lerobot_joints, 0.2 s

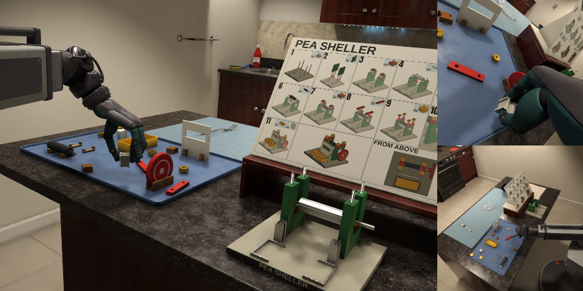R joints -36 88 29 -37 -81 72, 551 239 72, -5 -8 -100, 83 -56 0, 17, tips 15 30 122, 22 62 123, 4 63 123, -12 75 120, -27 82 106. Torso joints 702. Base. Camera 89 -548 381, 67 69 -29, 73 -68 7
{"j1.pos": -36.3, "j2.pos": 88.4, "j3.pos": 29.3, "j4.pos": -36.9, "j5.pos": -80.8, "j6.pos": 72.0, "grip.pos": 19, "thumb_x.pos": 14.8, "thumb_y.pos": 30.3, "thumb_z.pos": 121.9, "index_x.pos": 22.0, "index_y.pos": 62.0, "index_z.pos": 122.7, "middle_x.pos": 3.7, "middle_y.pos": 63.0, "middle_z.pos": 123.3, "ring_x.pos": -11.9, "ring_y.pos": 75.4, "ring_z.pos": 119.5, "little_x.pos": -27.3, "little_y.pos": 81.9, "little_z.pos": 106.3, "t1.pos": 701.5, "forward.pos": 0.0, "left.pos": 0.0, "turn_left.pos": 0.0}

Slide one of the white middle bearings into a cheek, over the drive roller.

{"j1.pos": -33.4, "j2.pos": 93.0, "j3.pos": 27.3, "j4.pos": -37.8, "j5.pos": -84.9, "j6.pos": 71.0, "grip.pos": 2, "thumb_x.pos": 18.2, "thumb_y.pos": 56.8, "thumb_z.pos": 110.7, "index_x.pos": 20.1, "index_y.pos": 48.5, "index_z.pos": 118.8, "middle_x.pos": 4.3, "middle_y.pos": 52.7, "middle_z.pos": 119.2, "ring_x.pos": -11.9, "ring_y.pos": 75.5, "ring_z.pos": 119.5, "little_x.pos": -27.4, "little_y.pos": 81.5, "little_z.pos": 106.6, "t1.pos": 701.5, "forward.pos": 0.0, "left.pos": 0.0, "turn_left.pos": 0.0}
